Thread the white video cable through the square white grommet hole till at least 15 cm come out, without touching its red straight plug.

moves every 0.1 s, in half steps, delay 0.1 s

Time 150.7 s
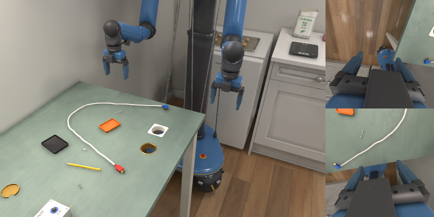C535 R445656546500600500410500544094e480623614 L563656482500600500410500544094e581621557

hold
B500501499
B500505496
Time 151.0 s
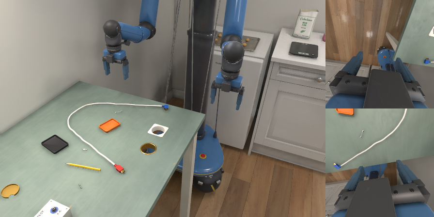C535 R445656546500600500410500544094e480623614 L563656482500600500410500544094e581621557

B501510491
B501515486
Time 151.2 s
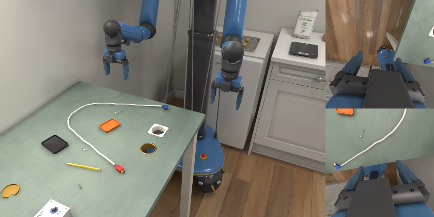C535 R445657546500600500411500545094e480623614 L563656482500600500411500545094e581621557

B502519482
B502523478
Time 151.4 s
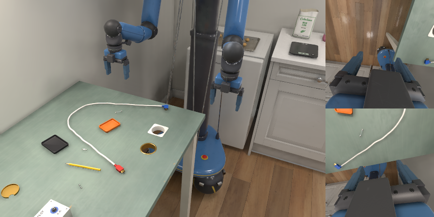C535 R446657547500600500412500547094e483623613 L562656480500600500412500547094e582621554

B503528474
B503533470
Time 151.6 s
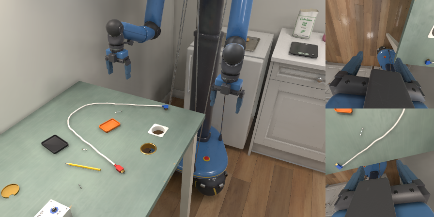C535 R448656548500600500414500550094e486623613 L562656476500600500414500550094e584621551

B504536466
B504540462
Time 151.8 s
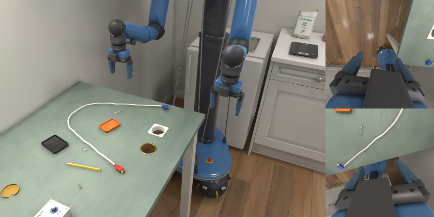C535 R451656549500600500416500555094e492623612 L561656472500600500416500554094e586621545

B505544459
B505547456
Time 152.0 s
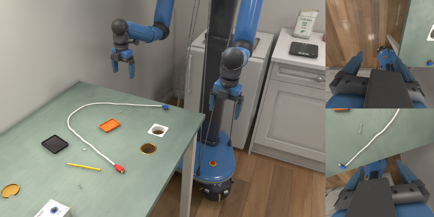C535 R454656550500600500420500560094e498623611 L559656467500600500420500560094e589621539

B506550452
B506553450
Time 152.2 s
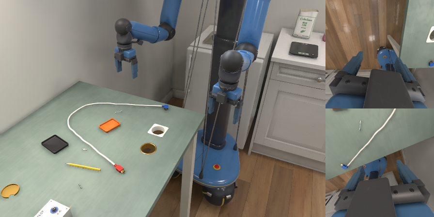C535 R458656551500600500424500565094e506623609 L557656460500600500424500565094e591621530

B507556447
B507559445
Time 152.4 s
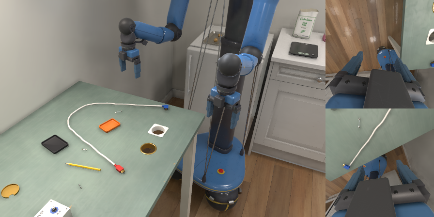C535 R462656552500600500430500571094e514623606 L553656454500600500429500571094e593621521

B507560444
B508562442
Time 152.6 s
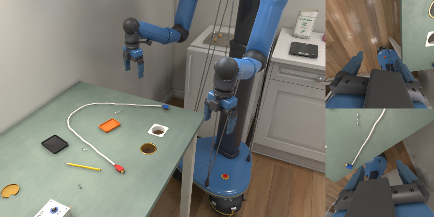C535 R467656553500600500436500577094e523623602 L549656447500600500436500577094e595621511

B508563440
B508564440
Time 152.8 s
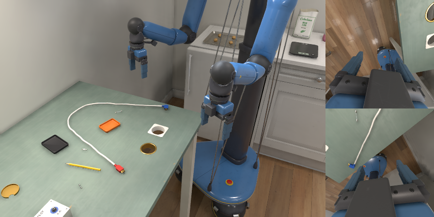C535 R472656553500600500443500582094e532623596 L544656440500600500443500582094e595621499

B508564440
B508565439
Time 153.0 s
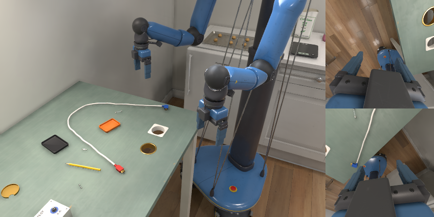C535 R477656552500600500451500587094e541623590 L538656433500600500451500587094e595621488

B508565439
B508564439
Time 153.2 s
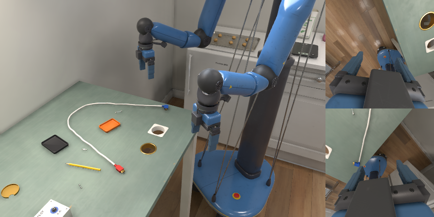C535 R482656552500600500460500592094e550623583 L532656427500600500460500591094e594621476

B508563440
B508562442
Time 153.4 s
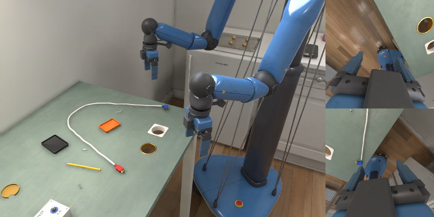C535 R487656551500600500469500595094e558623576 L525656422500600500468500595094e591621465

B508561443
B507559444
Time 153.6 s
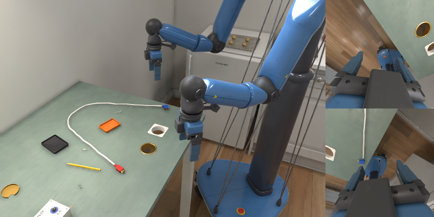C535 R492656549500600500477500597094e564623567 L518656417500600500477500597094e587621454

B507557446
B507554449
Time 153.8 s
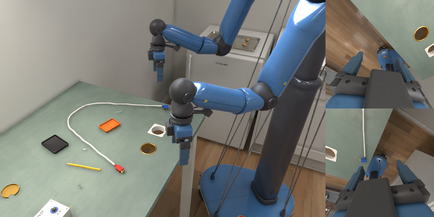C535 R496656547500600500486500599094e570623559 L511656413500600500486500599094e583621444

B506552451
B505549454
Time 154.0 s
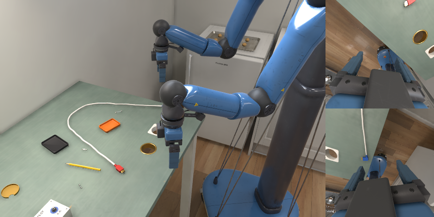C535 R500656545500600500493500600094e574623551 L504656411500600500493500600094e578621435

B505545458
B504542461
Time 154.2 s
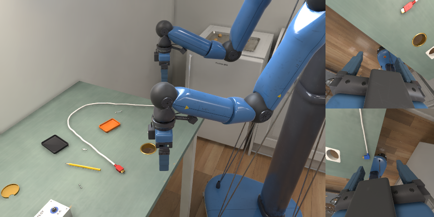C535 R503656542500600500500500600094e578623543 L497656408500600500500500600094e573621428

B504538464
B503534468
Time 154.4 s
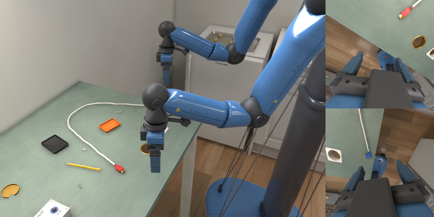C535 R505656540500600500506500600094e580623536 L492656407500600500506500600094e569621421

B503530472
B502525476
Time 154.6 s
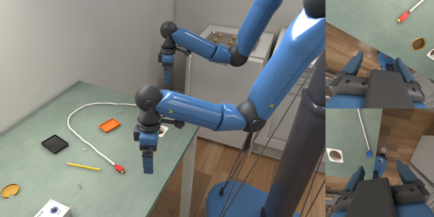C535 R507656539500600500511500599094e582623531 L488656406500600500511500599094e565621416

B502521480
B501517484
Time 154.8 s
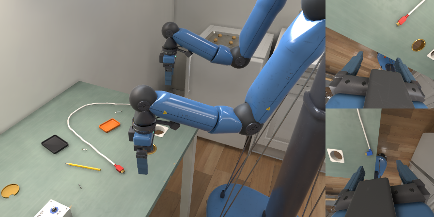C535 R509656538500600500515500599094e583623527 L484656406500600500514500599094e561621413

B501512489
B501507494
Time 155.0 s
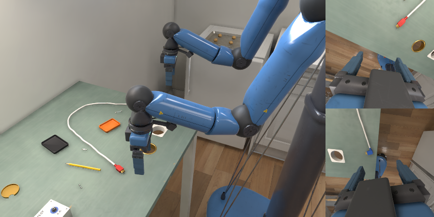C535 R510656537500600500517500599094e584623524 L482656405500600500517500599094e559621411

hold
R500500503
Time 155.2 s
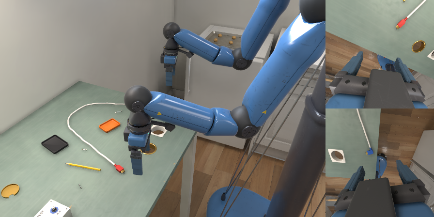C535 R510656536500600500518500598094e584623522 L482656405500600500517500598094e558621410

hold
hold
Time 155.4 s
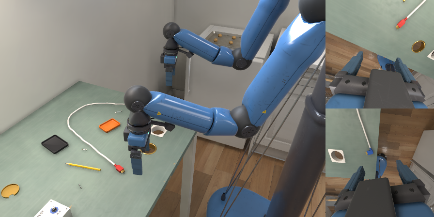C535 R510656537500600500518500598094e584623522 L482656405500600500517500598094e558621410

hold
hold
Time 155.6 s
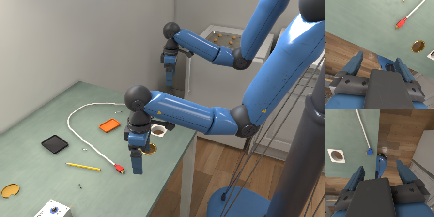C535 R510656537500600500518500598094e584623522 L482656406500600500517500598094e558621410

L501502498
R500512500e500512500 L500512500e500512500
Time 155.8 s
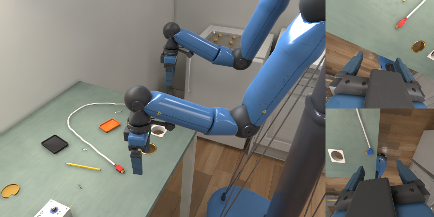C535 R510656537500600500517500598094e584623522 L482656405500600500517500598094e558621410

R502528501e500528500 L500526500e500528500
R502542501e500540500 L500540500e500540500
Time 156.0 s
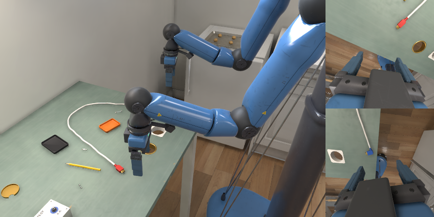C535 R510659536500600500517500598094e584624522 L482658405500600500517500598094e558622410

R500544500e500542500 L500544500e500542500
R500542500e500542500 L500542500e500542500
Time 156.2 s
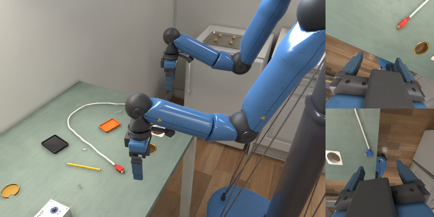C535 R510664537500600500517500598094e584628522 L482663405500600500517500598094e558626410

R500530500e497536500 L500530500e497536500
R500514500e497520500 L502514501e497520500
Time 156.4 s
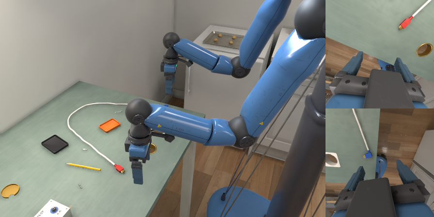C535 R510668537500600500517500598094e584633522 L482668405500600500517500598094e558631410

hold
hold
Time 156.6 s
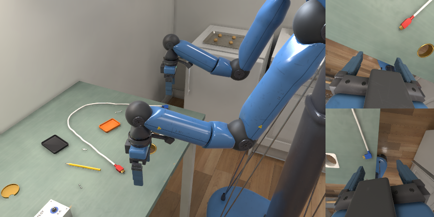C535 R509669537500600500517500598094e584636522 L482669405500600500517500598094e558634410

hold
L500500500
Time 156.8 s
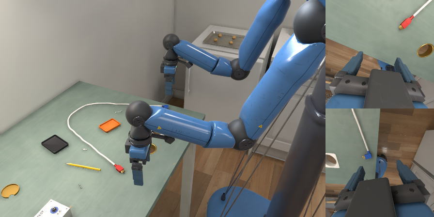C535 R510669537500600500517500598094e584636522 L482669405500600500517500598094e558633410

R498500499500500500460 L497500500500500500460
R483500500500500503460 L485502514502506504460
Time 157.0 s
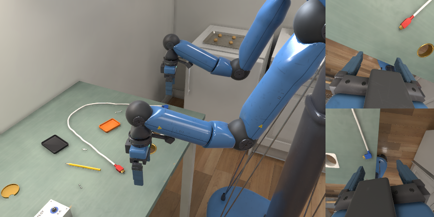C535 R510669537500600500517500598094e584636522 L482669406500600500517500598094e558633410

R461502498501498506460 L467502530504512508460
R437506498502496511500 L447504550506518512460
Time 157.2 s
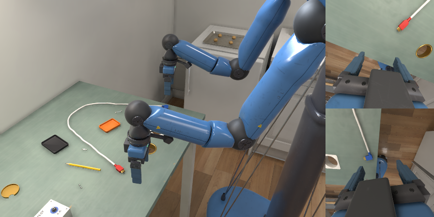C535 R507669537499600500517500598094e583635523 L479669408498600501520499598079e558633410

R414508498502494517500 L431508566509524514462
R402508497501494518460 L424508575510528517500
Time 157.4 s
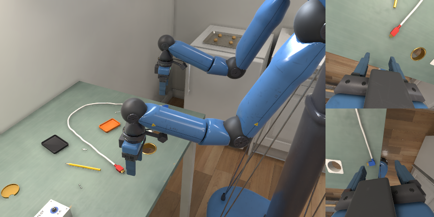C535 R499670536494600501515500599078e579634523 L473670414493600504528498596054e555632411

R398506496501494518464 L421508576510528520500
R399506494501494518500 L421508576511528518500
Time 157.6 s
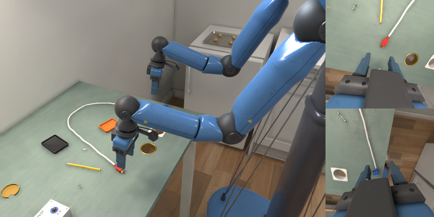C535 R488671536487599501513501599054e574632523 L464671422488599508538497592046e551630413

R399506494503494520500 L422506577511530518500
R401508496503494520500 L422506577512530521500
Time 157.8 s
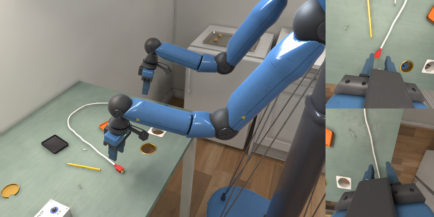C535 R477672535481598501511501599034e567629524 L455672431482597514549496587034e546627415

R400510497503496520500 L424510575512528521500
R402510497501496518500 L426512575511526518500
